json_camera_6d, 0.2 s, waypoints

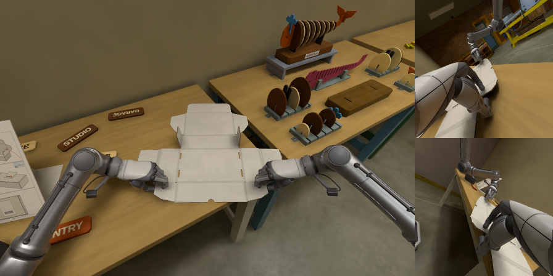R 187 168 691, -40 62 68, -92 -29 -28, 10, tips 17 32 122, 18 69 124, 7 47 81, -11 44 71. L -161 170 688, 40 61 69, -92 30 26, 10, tips 17 -32 122, 18 -70 124, 7 -47 80, -11 -44 71. Base. Head 0 47. Camera 636, 0 -68 -73
{"right": {"position": [0.187, 0.168, 0.691], "rotation": [-0.028, 0.731, -0.682, -0.916, -0.292, -0.276], "gripper": 0.010, "thumb": [0.017, 0.032, 0.122], "index": [0.018, 0.069, 0.124], "middle": [0.007, 0.047, 0.081], "ring": [-0.011, 0.044, 0.071]}, "left": {"position": [-0.161, 0.170, 0.688], "rotation": [0.046, 0.733, -0.679, -0.916, 0.302, 0.264], "gripper": 0.010, "thumb": [0.017, -0.032, 0.122], "index": [0.018, -0.070, 0.124], "middle": [0.007, -0.047, 0.080], "ring": [-0.011, -0.044, 0.071]}, "base": [0.000, 0.000, 0.000], "head": [-0.006, 0.818]}

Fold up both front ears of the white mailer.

{"right": {"position": [0.170, 0.166, 0.690], "rotation": [-0.026, 0.728, -0.686, -0.873, -0.350, -0.339], "gripper": 0.009, "thumb": [0.017, 0.032, 0.122], "index": [0.018, 0.069, 0.124], "middle": [0.006, 0.047, 0.081], "ring": [-0.011, 0.044, 0.071]}, "left": {"position": [-0.144, 0.168, 0.688], "rotation": [0.046, 0.733, -0.679, -0.876, 0.356, 0.325], "gripper": 0.010, "thumb": [0.017, -0.032, 0.122], "index": [0.019, -0.068, 0.123], "middle": [0.006, -0.047, 0.080], "ring": [-0.011, -0.044, 0.070]}, "base": [0.000, 0.000, 0.000], "head": [-0.003, 0.819]}
